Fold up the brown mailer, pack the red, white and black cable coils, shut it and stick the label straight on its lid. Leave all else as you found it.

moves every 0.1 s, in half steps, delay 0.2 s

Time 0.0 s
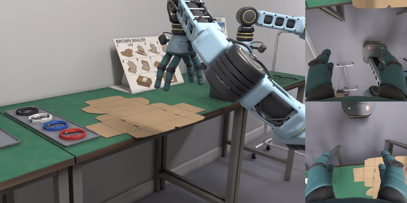C516 R590558562500600500423500437112t519434631i519566631m481566631r481434631e665519557 L526549483500600500578500563112t519566631i519434631m481434631r481566631e548529420

R503500499 L503498499
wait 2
Re499496502 L504500500e498496499
Le497494497
Re501486507 Le495492496
Re503484508 Le495490496
Re503482508 Le494488493
Re503478508 Le494486493
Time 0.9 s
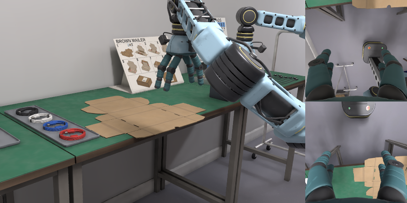C516 R590558562500600500423500437112t519434631i519566631m481566631r481434631e665517558 L526549483500600500578500563112t519566631i519434631m481434631r481566631e548528419

R504500502e502476510 Le492484492
Re504472510 L502500501e493482491
Re504470512 Le493482491
R503500499e502468512 Le491480490
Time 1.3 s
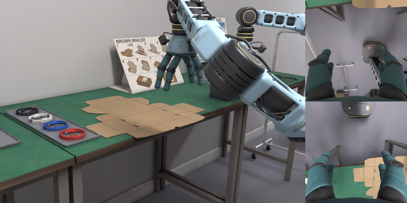C516 R590558563500600500423500437112t519434631i519566631m481566631r481434631e666513559 L526549483500600500578500563112t519566631i519434631m481434631r481566631e547526417

Re502466512 Le491478490
Re501464513 Le492476488
Re501462513 Le492474488
Re501460513 Le492474488
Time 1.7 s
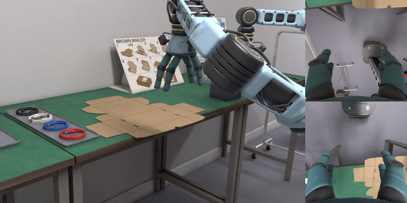C516 R590559563500600500423500437112t519434631i519566631m481566631r481434631e667508561 L526549483500600499578500563112t519566631i519434631m481434631r481566631e546523415

Re499458513 Le492474488
Re497458512 Le491472490
Re497458512 Le493472491
Re497460512 Le493470491
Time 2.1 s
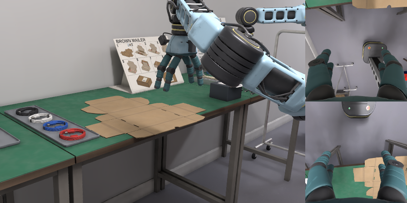C516 R590559563500600500423500437112t519434631i519566631m481566631r481434631e667501563 L526549483500600499578500563112t519566631i519434631m481434631r481566631e544518414

Re495460513 Le493470491
Re495460513 Le495470491
Re494460510 Le495468491
Re494462510 Le495468491
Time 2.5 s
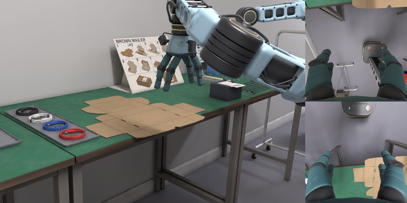C516 R590559563500600500423500437112t519434631i519566631m481566631r481434631e666494565 L526549483500600499578500563112t519566631i519434631m481434631r481566631e543514412

Re492462510 Le496468494
Re492462510 Le496468494
Re490462509 Le496468494
Re490462509 Le496466494
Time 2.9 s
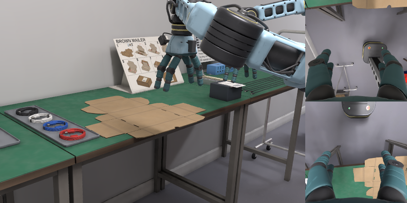C516 R590559563500600500423500437112t519434631i519566631m481566631r481434631e665488566 L526549484500600499578500563112t519566631i519434631m481434631r481566631e543509411

Re488462508 Le498464495
Re488462508 Le498462495
R504498500e488462508 Le497460497
Re486462507 Le499458497
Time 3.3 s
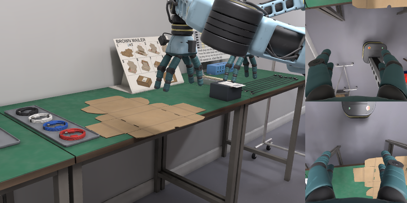C516 R590559563500600500423500437112t519434631i519566631m481566631r481434631e663481568 L526549484500600499578500563112t519566631i519434631m481434631r481566631e542503409

Re485462505 L503496499e499456497
Re485464505 Le498456499
Re485468505 Le498460499
Re488474504 Le497464501
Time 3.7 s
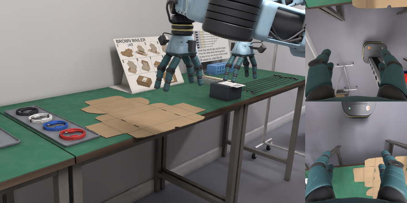C516 R590559563500600500423500437112t519434631i519566631m481566631r481434631e661475568 L526549483500600499578500563112t519566631i519434631m481434631r481566631e542497409

Re490478504 Le497468501
Re490480502 Le497472501
Re490482502 Le497474501
hold
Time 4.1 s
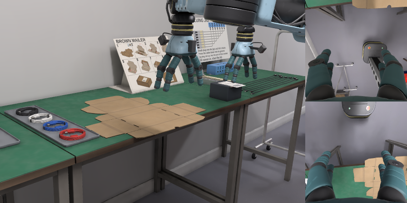C516 R590559563500600500423500437112t519434631i519566631m481566631r481434631e659471569 L526549483500600499578500563112t519566631i519434631m481434631r481566631e542492409

R503496499e493488501 L503496499e498478504
Re493490501 Le498480504
hold
hold
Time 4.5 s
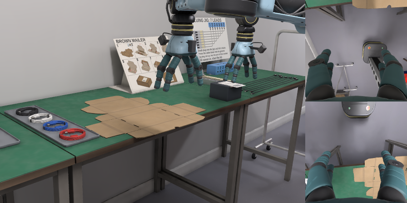C516 R590558563500600500423500437112t519434631i519566631m481566631r481434631e658469569 L526549483500600499578500563112t519566631i519434631m481434631r481566631e541489409

hold
hold
hold
R532502526505500504500t500511500i500490500m500490500r500510500e533504525 L504486500t500489500i500511500m500511500r500489500
R558506552508500508500t500512500i500488500m500488500r500512500e571518549 L504476500t500488500i500512500m500512500r500488500
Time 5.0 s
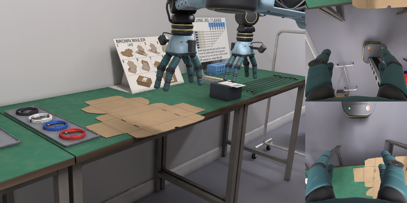C516 R590558562500600500423500437112t519434631i519566631m481566631r481434631e658468569 L526549483500600500578500563112t519566631i519434631m481434631r481566631e541488409

R581508575511500511500t500511500i500489500m500489500r500511500e600528561 L504476500t500489500i500511500m500511500r500489500
R591510583512500512500t500510499i500490499m500490499r500510499e614534558 Lt500489499i500511499m500511499r500490499
R593510584513500510500t500511500i500489500m500489500r500511500e614534548 Lt500489500i500511500m500511500r500489500
R591510583515500511500t500511500i500489500m500489500r500511500e615536537 Lt500489500i500511500m500511500r500489500
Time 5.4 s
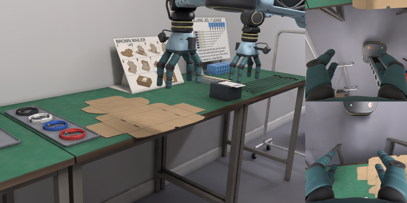C516 R598559571496600504423499437092t519446631i519554632m481554632r481446632e672471578 L526547483500600500578500563092t519554631i519446631m481445631r481554631e542487409

R589510583515502511500t500512500i500488500m500488500r500512500e617536527 Lt500488500i500512500m500512500r500488500
R589510583515502511500t500512500i500489500m500489500r500511500e618542519 Lt500488500i500512500m500512500r500489500
R591510583513500510500t500512500i500489500m500489500r500511500e617546510 Lt500488500i500511500m500511500r500489500
R588510580513500510500t500512500i500489500m500489500r500511500e608546501 L504496500t500488500i500512500m500512500r500488500
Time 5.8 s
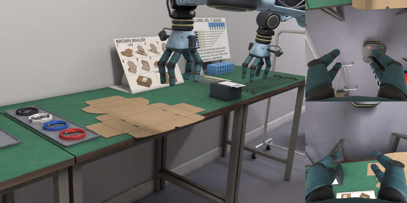C516 R612561585489599512423499437065t519460631i519542631m481542631r481458631e691477583 L526546483500600500578500563065t519539631i519458631m481458631r481542631e542487409

R565508557t500505500i500488500m500488500r500512500e577532497 Lt500495500i500512500m500512500r500488500
Rt500505500i500495500m500495500r500505500 Lt500495500i500505500m500505500r500495500
R515502511t500503500i500494500m500494500r500506500 Lt500497500i500505500m500505500r500494500
Rt500505499i500495499m500495499r500505499 Lt500493499i500509498m500509498r500491498
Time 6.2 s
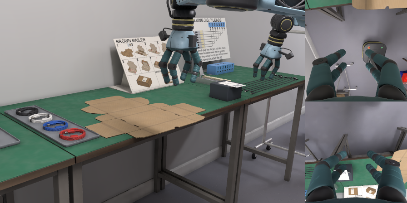C516 R625563596484597518423499437041t519472631i519529632m481529632r481471632e706483583 L526546484500600500578500563041t519528631i519472631m481472631r481529631e542487409

Rt500510497i500485496m500485496r500515496 Lt500499500i500502500m500502500r500498500
Rt500501500i500499500m500499500r500502500 Lr500499500
Rt500498501 L503498499
Li500499500m500499500r500501500
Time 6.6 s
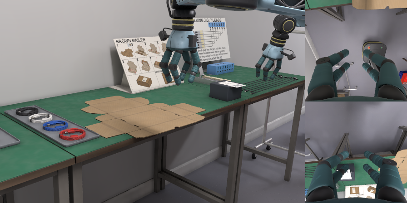C516 R625563597484597518423500437025t519479630i519521630m481521630r481479630e706483583 L526546483500600500578500563031t519524631i519477631m481477631r481524631e542487409

R503496497 L503498499
Rt500499500i500501500m500501500r500498500
hold
hold
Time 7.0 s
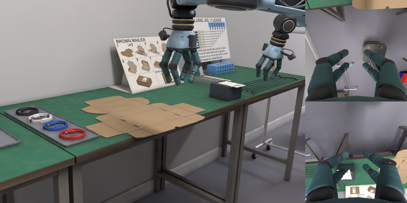C516 R626563597484597518423500437033t519476631i519525631m481525631r481476631e706483583 L526546484500600500578500563034t519525631i519475631m481475631r481525631e542487409

hold
L503498499
L503498499499504502500
L499498502498514504500
L494498504498530506500e494500508
L490500509496548509500
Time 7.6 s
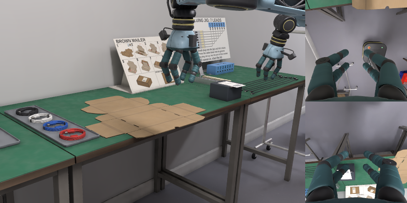C516 R626563597484597518423500437034t519475631i519525631m481525631r481475631e706483583 L526546484500600499579501561034t519525631i519475631m481475631r481525631e541486409

L487502516495566511500
L486504524492586514500e487488531
L484506532489604515500e484492539
L487510542488620514500e482498544
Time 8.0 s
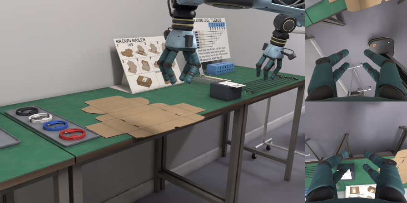C516 R626563597484597518423500437034t519475631i519525631m481525631r481475631e706483583 L523546486494600498594507532034t519525631i519475631m481475631r481525631e540485412

L491512553486634514500e480502548
L500518563484646513500e479510556
L509522571482654512500e479520556
L520528578480658511500e480524559
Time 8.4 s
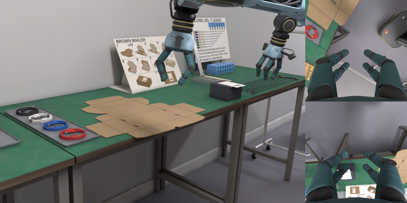C516 R626563597484597518423500437034t519475631i519525631m481525631r481475631e706483583 L521548494484599497592514462034t519525631i519475631m481475631r481525631e537485419

L527532581481660509500e482534560
L535536582483656510500e484542558
L542536580485650509500e487550553
Re497504501 L547536576488640508500e493554549
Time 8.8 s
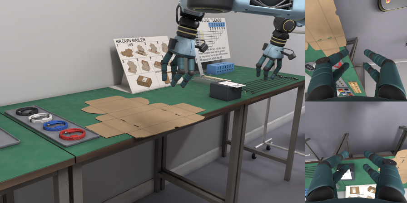C516 R626563597484597518423500437034t519475631i519525631m481525631r481475631e706483583 L524553507479598503528509405034t519525631i519475631m481475631r481525631e534490429

L547536569491630507500e496554542
L545534560493614506500e499554534
R503500499 L540530549498598506500e502550527
L534524538498580506500e503546519
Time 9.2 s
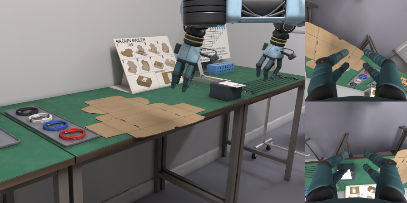C516 R626563597484597518423500437034t519475631i519525631m481525631r481475631e707484583 L532559519481597512456502410034t519525631i519475631m481475631r481525631e533498436

L527518529500560504500e504536517
L518512518501542503500e502522510
L511506509e502514505
hold
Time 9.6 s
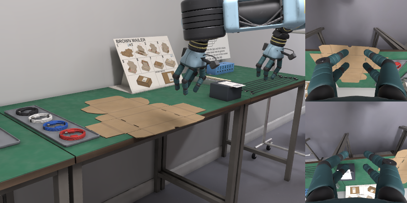C516 R626563597484597518423500437034t519475631i519525631m481525631r481475631e707484583 L536563525484597518425500433034t519525631i519475631m481475631r481525631e533504439

hold
hold
hold
B501501500
B506505501
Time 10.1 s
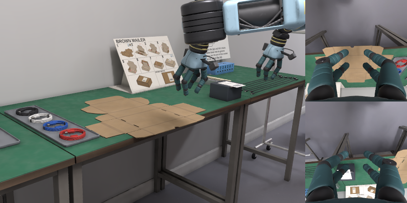C516 R626563597484597518423500437034t519475631i519525631m481525631r481475631e707484583 L537563525485597519422500437034t519525631i519475631m481475631r481525631e534505439

B515511502
L496502500500500500500 B524518503
L491504501 B533524504
B540530504
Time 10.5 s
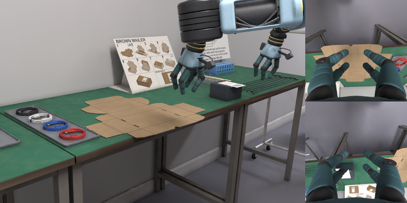C516 R619562599484597518423499436034t519475631i519525631m481525631r481475631e699484585 L531562526484597519423500436034t519525631i519475631m481475631r481525631e527505440

B545534505
B549537506
B552539506
B553540506
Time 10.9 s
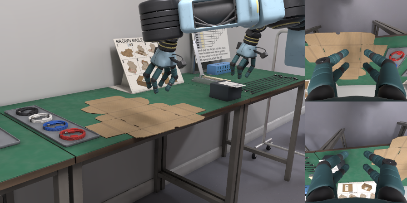C516 R589563605484597518424499435034t519475631i519525631m481525631r481475631e674484591 L502563531484597518424500435034t519525631i519475631m481475631r481525631e504505444

B551539506
B548537506
B544533505
B539529504
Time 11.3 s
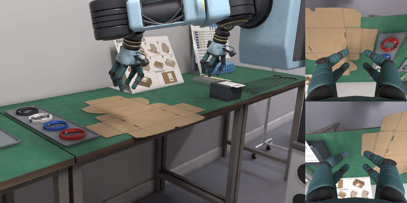C516 R562563609484597518425500434034t519475631i519525631m481525631r481475631e644484598 L476563534484597518425500434034t519525631i519475631m481475631r481525631e477505447

B531523504
B523517503
B514510501
hold
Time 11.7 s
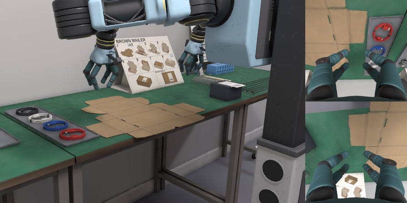C516 R543563612484597518426500433034t519475631i519525631m481525631r481475631e626484602 L457563536484597518426500433034t519525631i519475631m481475631r481525631e460505449

hold
hold
hold
hold
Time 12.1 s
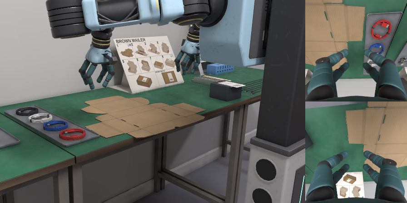C516 R544562612483597518426499433034t519475631i519525631m481525631r481475631e625484602 L458562536484597518426500433034t519525631i519475631m481475631r481525631e459505450

hold
hold
hold
R485524520 L485524520
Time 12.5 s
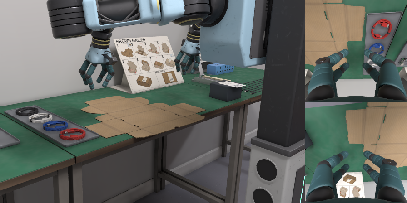C516 R543563613484597518426500433034t519475631i519525631m481525631r481475631e624484602 L457563536484597518426500433034t519525631i519475631m481475631r481525631e459505450

R463552541 L466554540
R449580555 L454580554
R448592558 L450594557
R455600551 L458600550
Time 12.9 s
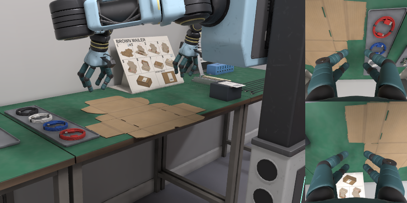C516 R538569618484597517426500433034t519475631i519525631m481525631r481475631e618486603 L454569541484597518426500433034t519525631i519475631m481475631r481525631e459508455

R463604541e426552500 L467606538
R476608527 L477606525e517540548
R484606517 L485606515
R492594510 L492592508
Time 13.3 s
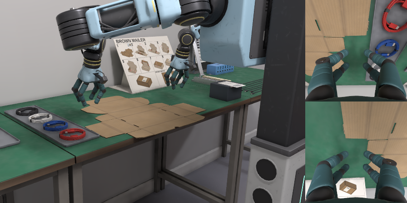C516 R532586625484597517426500433034t519475631i519525631m481525631r481475631e606494604 L447586549485597517426500433034t519525631i519475631m481475631r481525631e461515464

R497576501 L499576502
R513550484 L512550488
R525526471502502501500 L518526477501502503500
R525510471e521508502 L518510477
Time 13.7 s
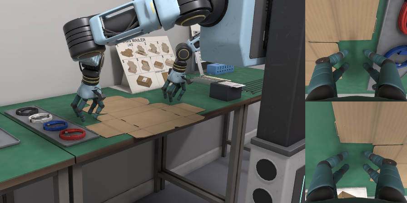C516 R531599626484597517426500433034t519475631i519525631m481525631r481475631e601501602 L446599550484597518426500433034t519525631i519475631m481475631r481525631e463519468

L513502484
R510506491500500500500
Rt500499500
hold
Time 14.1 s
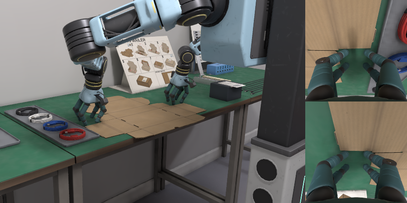C516 R534600623484597518425500434033t518475631i519524631m481525631r481475631e604502603 L449600547483597518425500434034t518525631i519475631m481475631r481525631e463520465

hold
R503504497 Li500499500 B496497502
Rt501499501i500501501 B486490509
B474482518
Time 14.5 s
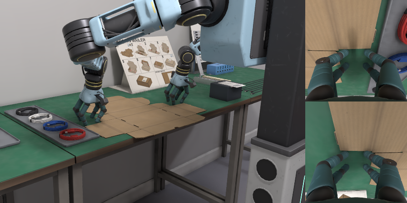C516 R534600622484597518426500433033t518475631i519524631m481525631r481475631e605502603 L449600546484597518425500433034t518525631i519475631m481475631r481525631e464520465

R513504495i500502501 B467478523
Li500499501 B468479521
Lt501501500 B478486514
Ri500501500
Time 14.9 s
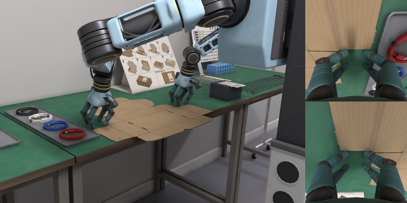C516 R541600616483597517429500429034t519475631i519525631m481525631r481475631e613502601 L461600535482597517429499429034t518525631i519475631m481475631r481525631e479520454

Rt500499500
Li500501500
Lt499499500
Ri500501500 Li500501500
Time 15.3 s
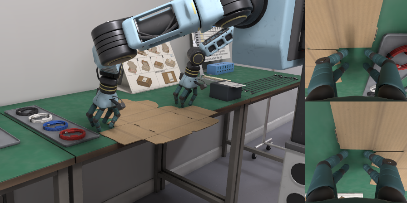C516 R542600615483597517430500428035t519474631i519525631m481525631r481475631e613502600 L462600534483597517430500429035t519525631i519474631m481475631r481525631e482520453

hold
hold
Rt499500500
Rt499501500
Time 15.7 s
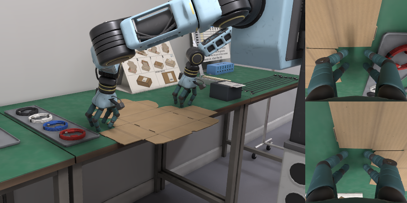C516 R542600615483597517430500429035t518474631i519525631m481525631r481475631e613502600 L462600533483597517430500428034t518525631i519474631m481475631r481525631e482520453

Li500502499
Ri500501501 Lt500501500
hold
Lt501501501
R501498498500500500500t500497501i500505501m500504500r500496500 L500500500i500499501
R489476480495500496500t500483500i500519500m500516500r500484500 L505494504508500490500
R477450456491500490500t500477500i500525500m500518500r500483500 L508488512516502478500
R472442421488500486500t500483499i500518499r500486500 L511482515523502471500
R477454389486500486500t500495499i500506499 L512478518527502466500
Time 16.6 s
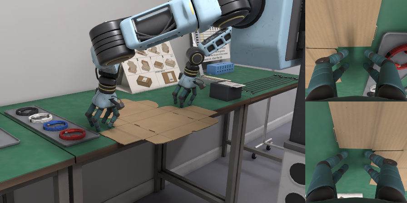C516 R541599614484598515430500429052t518466632i519534632m481532631r481467631e612501600 L462600534485597518430502429035t519526632i519475631m481475631r481525631e482520452

R482470367486500486500i500499500e457488489 L514476519530502465500t500500499
R487484358486500486500i500497500m500501500e448490485 L513474521530502465500
R491492355486500486500t500501500 L511478520529502467500e504510491
R493500354485500485500 L511478520526502468500
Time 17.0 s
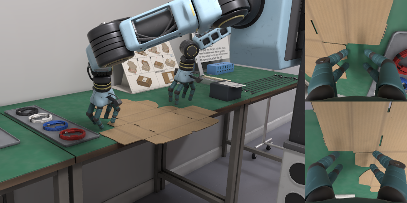C516 R537592596492599508430500429073t518456631i519545631m481543631r481458631e607498599 L465597537503595532432525431035t519525631i519475631m481475631r481525631e482521449

R491506355485500485500 L510482517524502473500
R490514357486500488500 L510486513520502478500
R483530378 L508488512517502481500
R478548406 L509490510514500482500
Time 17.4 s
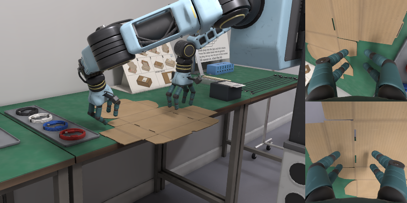C516 R535592573500600501430500429071t518456631i519543631m481543631r481457631e597499595 L467594541519587545437546437035t519526631i519475631m481475631r481525631e483522448

R483548441504500506500 L509496510511500485500
R492536468515498517500 L506506507
R502522486524498525500 L507516505503500497500
R506514492528500531500 L507518503
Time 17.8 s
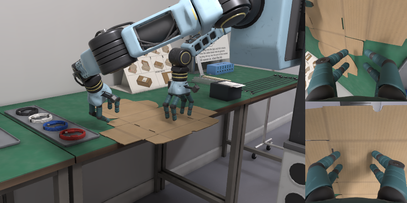C516 R532599559501600500430500429071t518456631i519543631m481543631r481457631e589504590 L468593543528582551442556441035t519526631i519475631m481475631r481525631e484524449

R507508494522500524500 L524514521
L544508540
R503502499500500500500 L545498543497500503500
R499502502489500489500e493498495 L535488530495500507500
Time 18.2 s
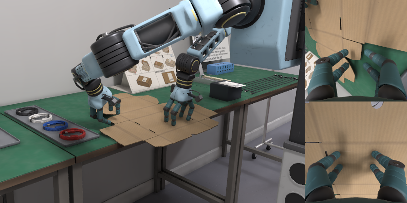C516 R532601558486598513430500429070t518456631i519543631m481543631r481457631e589503590 L470595545528581552442557442035t519526631i519475631m481475631r481525631e485526451

R498500504484500482500 L526478522488500512500t499499500
R498500504482500482500 L523474523482500516500
R498502504480500481500 L520480519483500515500
R498502504480500481500i500501501 L514486514489500511500t500498500
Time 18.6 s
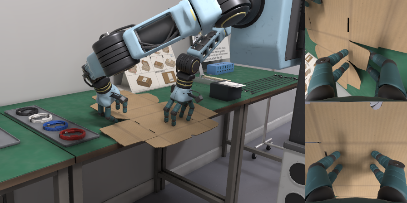C516 R532601558492599508430500429070t518456631i519543631m481543631r481457631e589503589 L475594550525584548440553440035t519526631i519475631m481475631r481525631e484524454

R499502502485500485500 L520480519488500512500t500499500
L534470532482500518500
R503502499 L551468549474500526500
Rm500501500 L560476559467500532500r500498500e513470603
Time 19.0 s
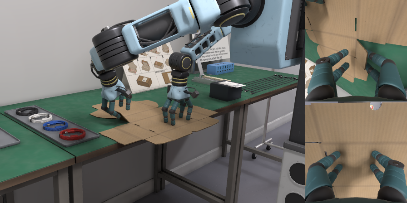C516 R531601558501600499430500429071t518456631i519544632m481543631r481457631e588505589 L478591553519589542437543436034t518525631i519475631m481475631r481526631e484521458

Ri500499499r500501500 L565494564464500535500t501499500r500499500
L563512563463500537500
Rr500501500 L555526555466498536500
Rm500501500 L548536546468498534500
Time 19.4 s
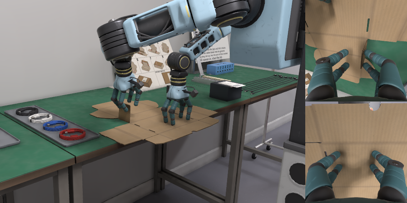C516 R531601558502600498430500429071t518456631i519543631m481543631r481457631e588505589 L486589561503597525431521430035t519526631i519475631m481475631r481525631e487518475

L536534532473500528500
Rm500501500 L525526519481500520500
L513514510488500512500
hold
